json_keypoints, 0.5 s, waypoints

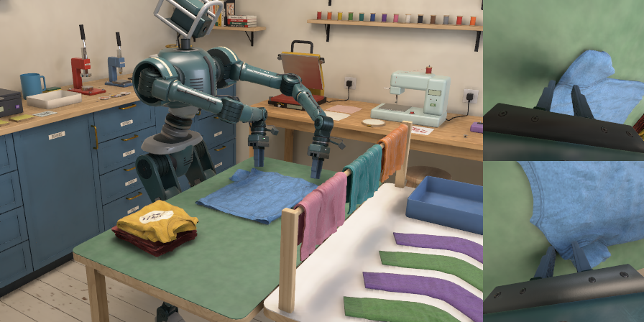R 317 108 829, 20 -29 -94, 7 -95 31, 32. L 573 120 827, 4 -34 -94, 1 -94 34, 32. Base. Camera 1333 -1582 1534, -52 79 -33, 84 55 0
{"right": {"points": [293.0, 143.2, 940.8, 315.1, 133.1, 820.4, 318.8, 83.3, 836.7]}, "left": {"points": [567.8, 160.9, 939.5, 573.0, 95.6, 835.6, 572.2, 144.8, 817.8]}, "base": [0.0, 0.0, 0.000]}

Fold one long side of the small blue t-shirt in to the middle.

{"right": {"points": [319.4, 110.8, 993.7, 329.8, 116.8, 871.4, 343.0, 67.0, 881.4]}, "left": {"points": [565.9, 141.7, 985.9, 586.7, 94.0, 874.6, 571.1, 142.6, 863.2]}, "base": [0.1, 0.1, 0.000]}
